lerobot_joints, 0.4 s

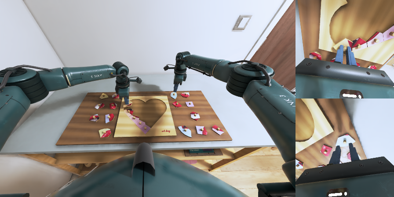R joints 89 18 -102 42 -81 80 -51, 631 -206 75, 0 0 -100, 96 -27 0, 27. L joints 88 24 -100 78 -89 79 -32, 530 111 65, 0 0 -100, -100 -7 0, 11. Torso joints 365. Base. Camera 111 -3 496, 71 -2 -70, -3 -100 0
{"right_j1.pos": 88.6, "right_j2.pos": 18.1, "right_j3.pos": -102.1, "right_j4.pos": 42.1, "right_j5.pos": -81.5, "right_j6.pos": 80.5, "right_j7.pos": -51.0, "right_grip.pos": 24, "left_j1.pos": 88.4, "left_j2.pos": 24.0, "left_j3.pos": -100.0, "left_j4.pos": 77.9, "left_j5.pos": -89.0, "left_j6.pos": 79.4, "left_j7.pos": -32.0, "left_grip.pos": 10, "t1.pos": 365.3, "forward.pos": 0.0, "left.pos": 0.0, "turn_left.pos": 0.0}

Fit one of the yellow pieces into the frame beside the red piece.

{"right_j1.pos": 88.1, "right_j2.pos": 18.0, "right_j3.pos": -102.2, "right_j4.pos": 42.0, "right_j5.pos": -81.7, "right_j6.pos": 79.9, "right_j7.pos": -50.8, "right_grip.pos": 24, "left_j1.pos": 87.9, "left_j2.pos": 23.9, "left_j3.pos": -100.2, "left_j4.pos": 77.7, "left_j5.pos": -89.4, "left_j6.pos": 78.9, "left_j7.pos": -32.2, "left_grip.pos": 0, "t1.pos": 365.3, "forward.pos": 0.0, "left.pos": 0.0, "turn_left.pos": 0.0}
